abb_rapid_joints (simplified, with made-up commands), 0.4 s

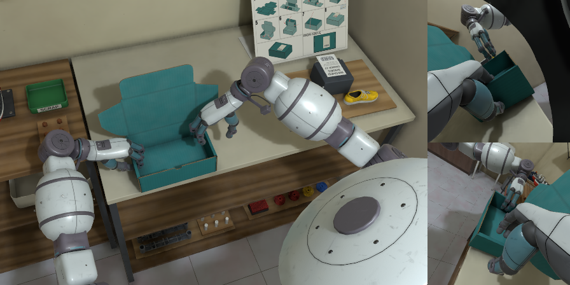R joints 77 33 -47 93 80 -81 -38, 734 -74 931, -1 -3 -100, 13 99 -3, 66, tips 21 15 153, 30 101 154, 6 102 154. L joints 59 23 -12 72 88 -92 -77, 766 187 841, 1 -42 -91, -1 91 -42, 6, tips 21 -49 151, 30 -75 153, 6 -76 154. Torso joints 465. Base. Camera -12 283 1995, 54 -26 -80, -35 -94 7
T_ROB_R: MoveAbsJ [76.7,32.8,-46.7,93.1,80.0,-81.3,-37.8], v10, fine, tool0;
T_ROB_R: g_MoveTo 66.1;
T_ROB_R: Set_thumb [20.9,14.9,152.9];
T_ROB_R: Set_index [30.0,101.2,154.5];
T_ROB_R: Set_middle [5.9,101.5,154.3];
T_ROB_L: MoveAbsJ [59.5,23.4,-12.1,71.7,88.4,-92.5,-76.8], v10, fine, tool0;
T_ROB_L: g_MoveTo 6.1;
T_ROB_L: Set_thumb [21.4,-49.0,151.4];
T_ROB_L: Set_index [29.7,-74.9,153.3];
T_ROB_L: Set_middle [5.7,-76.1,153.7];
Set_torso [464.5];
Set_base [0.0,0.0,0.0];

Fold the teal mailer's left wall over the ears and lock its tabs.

T_ROB_R: MoveAbsJ [77.1,35.1,-44.9,89.2,82.8,-82.8,-43.8], v150, fine, tool0;
T_ROB_R: g_MoveTo 65.9;
T_ROB_R: Set_thumb [20.8,14.9,152.9];
T_ROB_R: Set_index [30.0,101.4,154.5];
T_ROB_R: Set_middle [5.9,101.1,154.6];
T_ROB_L: MoveAbsJ [62.3,19.8,-14.0,68.3,86.0,-89.9,-76.5], v150, fine, tool0;
T_ROB_L: g_MoveTo 0.0;
T_ROB_L: Set_thumb [23.3,-60.0,147.8];
T_ROB_L: Set_index [29.5,-68.2,151.1];
T_ROB_L: Set_middle [5.9,-71.9,152.2];
Set_base [0.1,0.1,0.0];
